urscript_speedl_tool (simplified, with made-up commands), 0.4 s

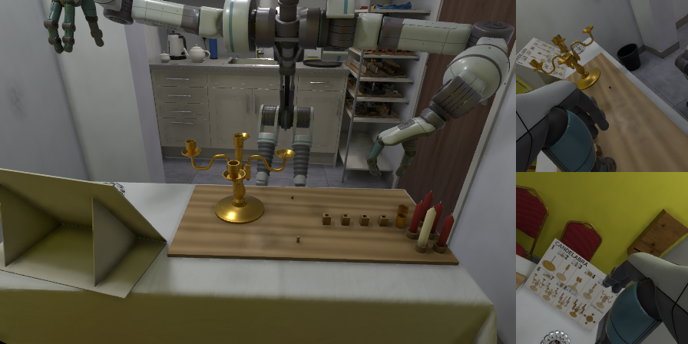R -469 79 901, 0 100 0, -16 0 -99, 119, tips 21 -14 152, 30 130 154, 6 130 155. L 388 408 813, 0 100 0, 100 0 -8, 44, tips 21 -26 153, 34 -90 155, 9 -90 154. Base. Camera 565, 1 46 89, 100 -1 0

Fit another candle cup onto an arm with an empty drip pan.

right: speedl(in_tool([0.000, 0.000, 0.000, 0.00, 0.00, 0.00]), a=5)
right: rq_move(0)
right: set_thumb([0.000, 0.000, 0.000])
right: set_index([0.000, 0.000, 0.000])
right: set_middle([0.000, 0.000, 0.000])
left: speedl(in_tool([-0.069, 0.113, 0.137, 0.01, -0.01, -0.21]), a=5)
left: rq_move(161)
left: set_thumb([0.000, 0.000, 0.000])
left: set_index([0.000, 0.000, 0.000])
left: set_middle([0.000, 0.000, 0.000])
set_base([0.000, 0.000, 0.000])
